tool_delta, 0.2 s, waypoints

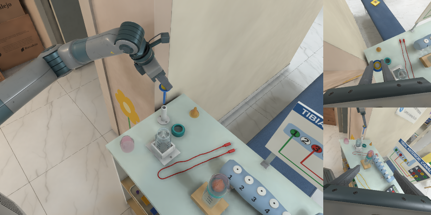R 207 523 4, 16 59 79, 95 -30 2, 128. L 31 630 611, 43 88 19, 40 0 -91, 27. Base. Camera 878, 2 79 62, 100 -2 0

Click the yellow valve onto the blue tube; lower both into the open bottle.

R500500500500500500500 L495538471491500518473 B500500500
